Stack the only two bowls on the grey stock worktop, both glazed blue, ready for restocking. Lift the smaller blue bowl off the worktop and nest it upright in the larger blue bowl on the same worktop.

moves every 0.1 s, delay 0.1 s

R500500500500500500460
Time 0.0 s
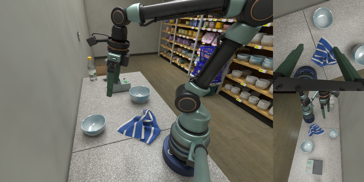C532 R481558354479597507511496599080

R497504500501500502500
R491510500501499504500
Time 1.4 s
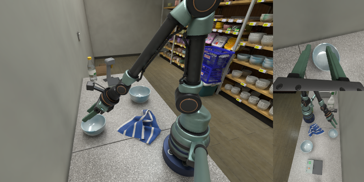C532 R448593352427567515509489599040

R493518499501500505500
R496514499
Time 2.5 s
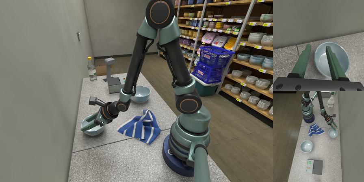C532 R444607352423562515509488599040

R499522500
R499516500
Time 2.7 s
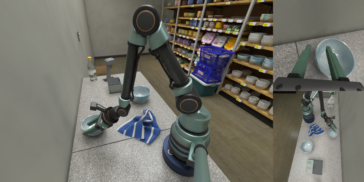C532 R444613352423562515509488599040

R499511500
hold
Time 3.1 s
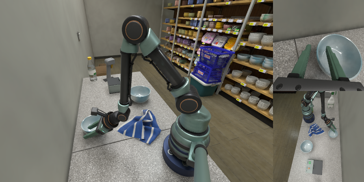C532 R444619352423562515509488599040

R500500500500500500460
hold
hold
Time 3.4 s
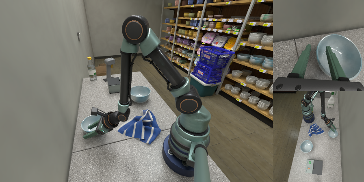C532 R444619352423562515509488599040

hold
hold
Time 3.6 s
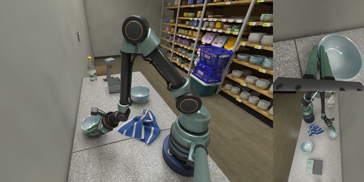C532 R444618352423562515509488599004

hold
hold
hold
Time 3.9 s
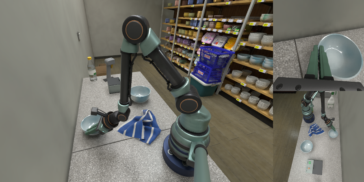C532 R444618352423562515509488599003

R500493502
R501485504500501500500
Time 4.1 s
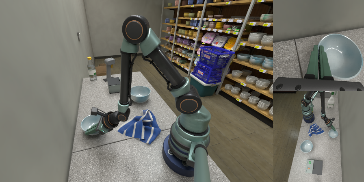C532 R444618352423562515509488599003

R502477510500502500500
R504472516500504500500
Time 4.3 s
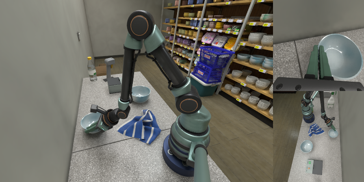C532 R444614353423562515510489599003

R507469526500507500500
R511469534501509500500
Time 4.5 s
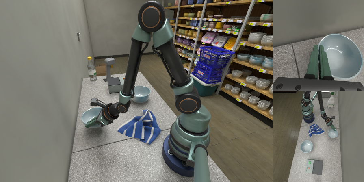C532 R445608357424563518514489598003

R515473540501510500500
R518477545501512500500
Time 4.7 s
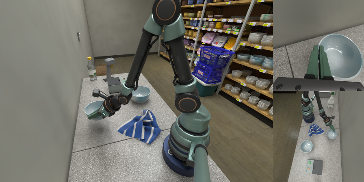C532 R448601364426563523521489597003

R521481547500513500500
R523485547500513500500
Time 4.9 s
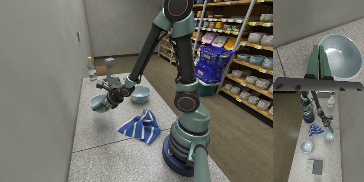C532 R452597374428563530530489595003

R526488548501514500500
R529490547501514500500
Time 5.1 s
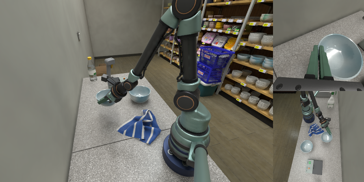C532 R457594384432563537539489591003

R532493546500514499500
R533495545500514499500
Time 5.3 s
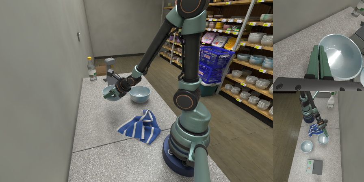C532 R463592393436563544548489587003

R535497544501514500500
R538499543501514500500
